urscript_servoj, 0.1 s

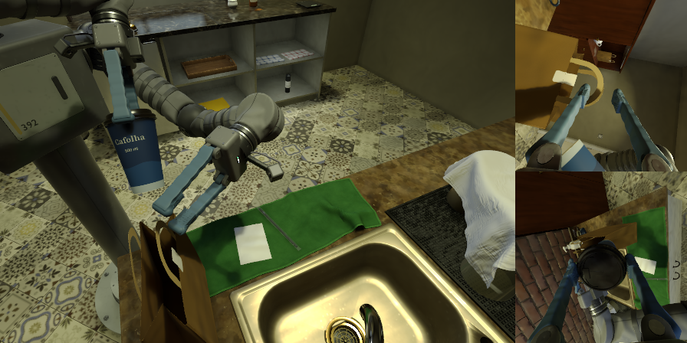R joints 127 0 -96 99 -143 148 162, 462 2 415, 49 -48 -72, -55 48 -69, 92. L joints 59 3 -20 66 -115 97 4, 640 -91 353, -6 -98 -18, -1 -18 98, 45. Camera 889 -241 684, -38 62 -69, 86 51 -2
servoj([2.2178, -0.0032, -1.6719, 1.7194, -2.5036, 2.5753, 2.8310]) # right
rq_move(67) # right
servoj([1.0286, 0.0450, -0.3549, 1.1472, -2.0137, 1.6992, 0.0750]) # left
rq_move(163) # left

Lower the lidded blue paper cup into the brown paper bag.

servoj([2.2223, -0.0071, -1.6755, 1.7198, -2.5064, 2.5765, 2.8317]) # right
rq_move(91) # right
servoj([1.0302, 0.0457, -0.3557, 1.1454, -2.0131, 1.7017, 0.0742]) # left
